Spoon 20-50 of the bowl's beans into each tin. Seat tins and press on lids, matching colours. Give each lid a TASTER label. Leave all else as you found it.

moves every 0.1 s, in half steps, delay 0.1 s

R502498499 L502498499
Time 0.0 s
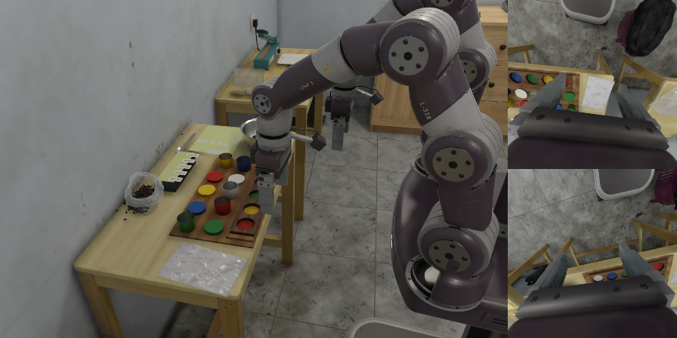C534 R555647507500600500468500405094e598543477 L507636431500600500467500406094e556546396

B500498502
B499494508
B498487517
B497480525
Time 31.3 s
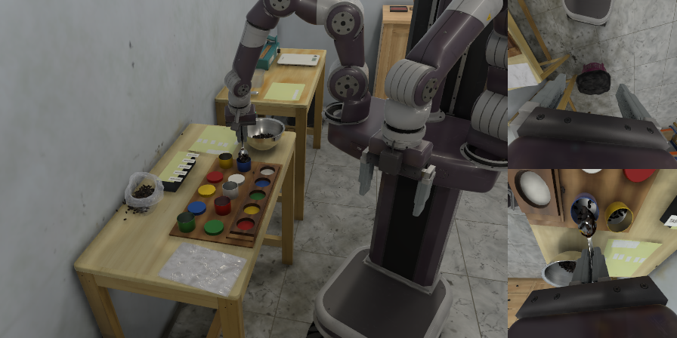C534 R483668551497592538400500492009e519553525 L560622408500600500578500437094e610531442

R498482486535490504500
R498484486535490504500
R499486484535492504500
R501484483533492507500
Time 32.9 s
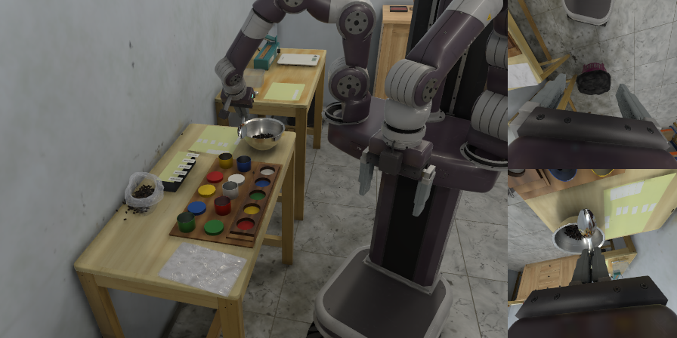C534 R486650563514584552405497531009e524549525 L559622408500600500578500437094e610531442

R517492535490534503500
R519492534490534503500
R525496534490534503500
R531498532491534505500
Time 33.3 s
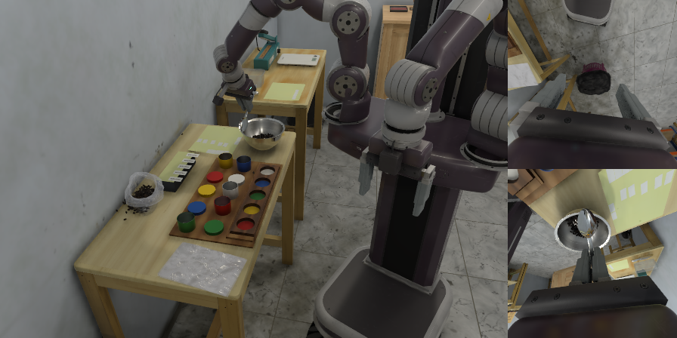C534 R490649571524589539417499555009e523549531 L559622408500600500578500437094e610531442

R539502532491534505500
R545504532491534505500
R553508530494532506500
R554510525495526506500
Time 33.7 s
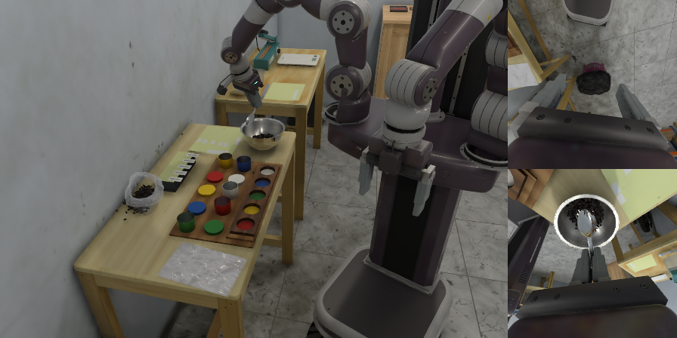C534 R500650578529592526433500575009e526549538 L559622408500600500578500437094e610531442

R534506515497516503500
R512502505
hold
R502498499
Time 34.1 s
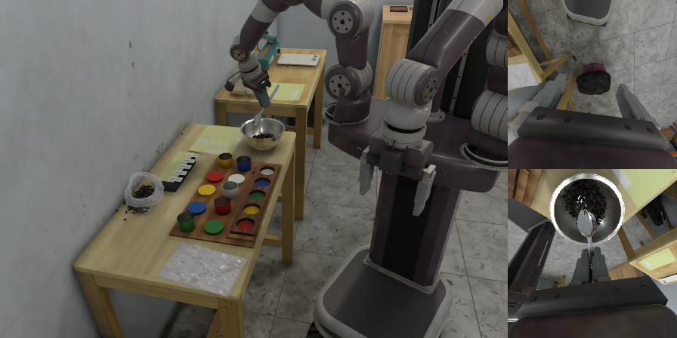C534 R504651580530593523439500579009e528549540 L560622408500600500578500437094e610531442

hold
hold
hold
R510512514505500494500
R518526532507500489500
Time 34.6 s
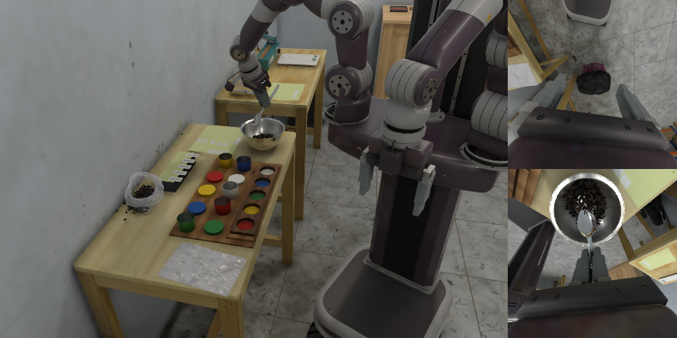C534 R504651580530592523439500579009e527550540 L560622408500600500578500437094e610531442

R524536545510500486500
R525542549514500485500
R519550534518500482500
R507552517517498480500
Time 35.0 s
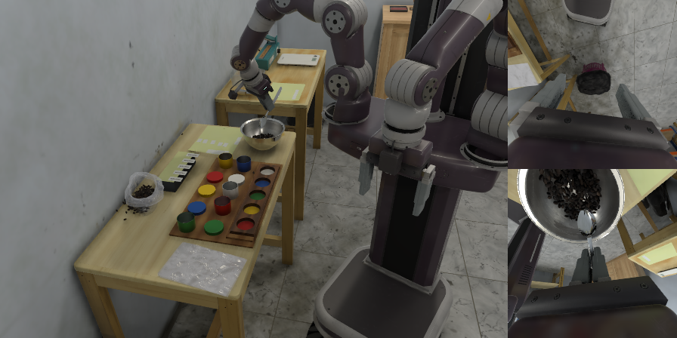C534 R509661589540586530439501579009e520559547 L560622408500600500578500437094e610531442

R497548503511498488500
R492542494
R491528490496500507500
R491516490490500516500
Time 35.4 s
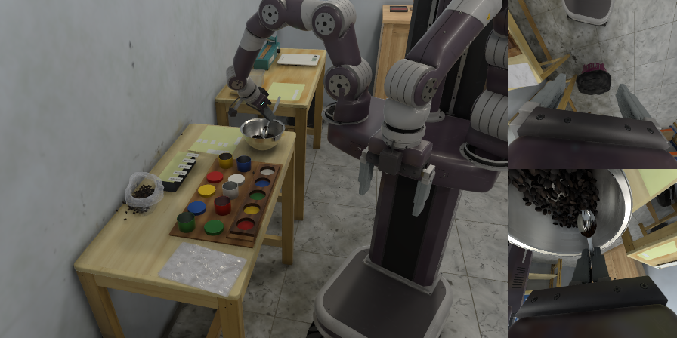C534 R507671590545582535439500579009e515567548 L559622408500600500578500437094e610531442

R488510487485500519500
R485510484482500522500
R489510485480500525500
R495510489478500530500
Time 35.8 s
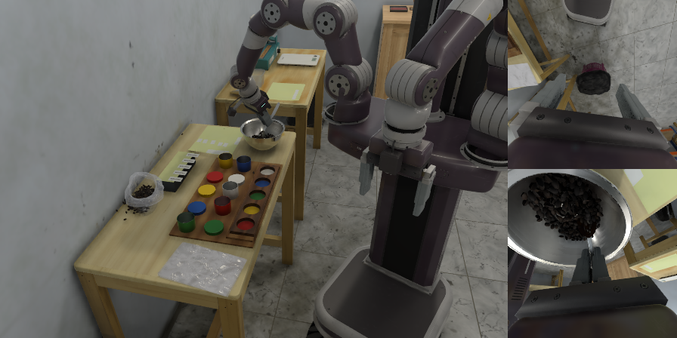C534 R504674587531592524439500579009e519564549 L560622408500600500578500437094e610531442

R496506489476500530500
R494502487478500530500
R494498487478500530500
R495494489477500528500
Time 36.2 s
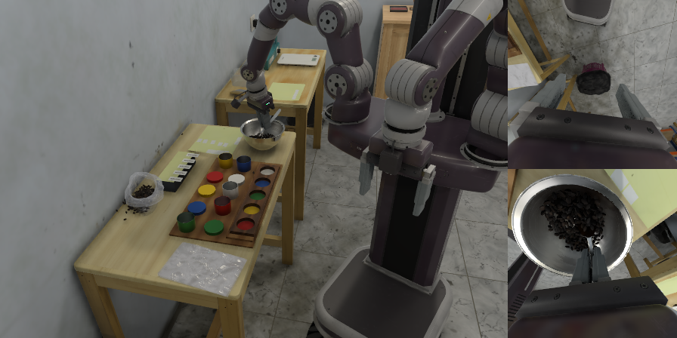C534 R503675584509599507439500579009e525559554 L560622408500600500578500437094e610531442

R495490491480500525500
R498490492484500522500
R500488494482500522500
R500486494479500525500
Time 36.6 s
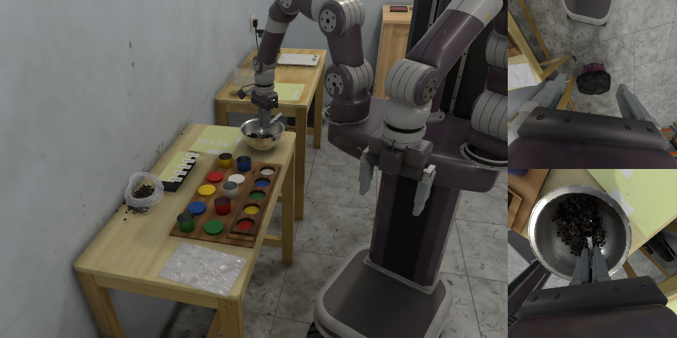C534 R502674583494600495439500579009e531557557 L560622408500600500578500437094e610531442

R499486496481500527500
R499488498484498524500
R504482501486498521500
R509476503483500520500
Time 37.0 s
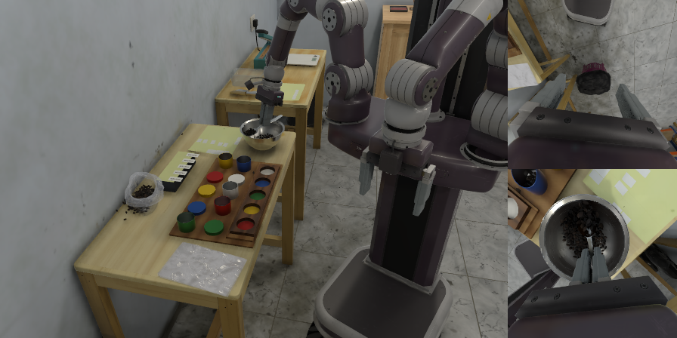C534 R502671582476595482439500579009e537558560 L560622408500600500578500437094e610531442

R511474507482500522500
R510476505482500524500
R506480498480498525500
R500484487482492524500
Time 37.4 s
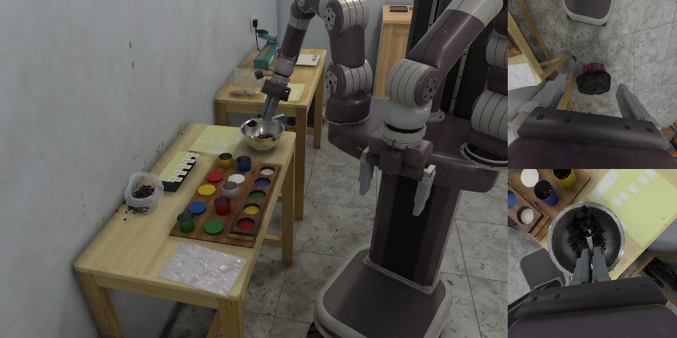C534 R504666584461587469439500579009e543560564 L560622408500600500578500437094e610531442

R490492461490480516500
R481498437499470504500
R474502422506466498500
R473502418505464496500
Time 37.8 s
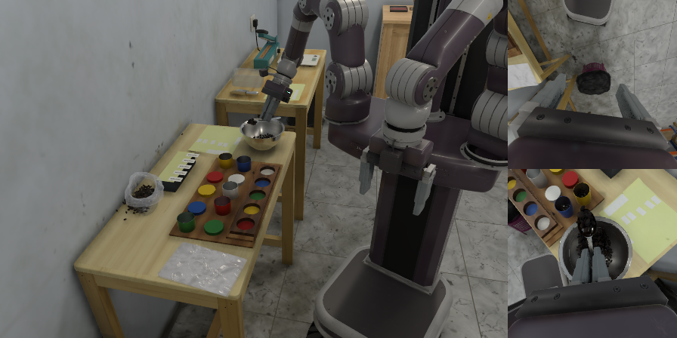C534 R500665572462582457424498565009e540560562 L560622408500600500578500437094e610531442

R473500418505464496500
R472500416504464499500
R469500413504462499500
R469500413506462498500
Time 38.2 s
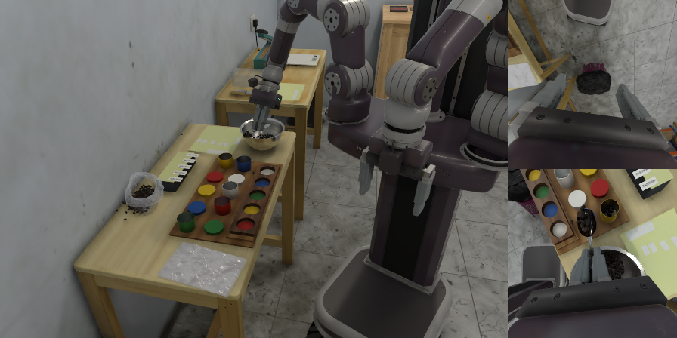C534 R494666554476584452409498541009e531558554 L560622408500600500578500437094e610531442

R469500411506464498500
R468500409503464497500
R468500409503464497500
R468500409504464499500
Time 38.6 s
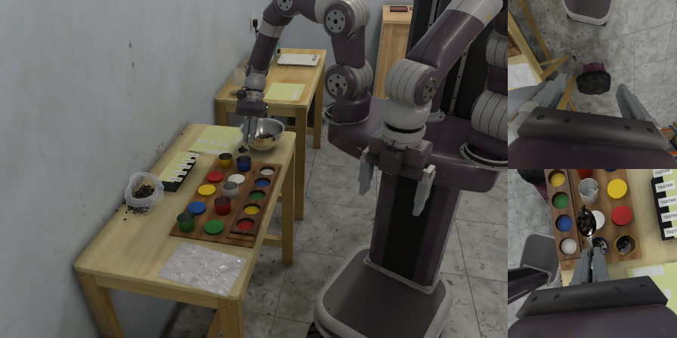C534 R487666537490587451402499518009e522557543 L560622408500600500578500437094e610531442

R469500411504466499500
R472500421504472499500
R483498451502484499500
R495498483501494502500
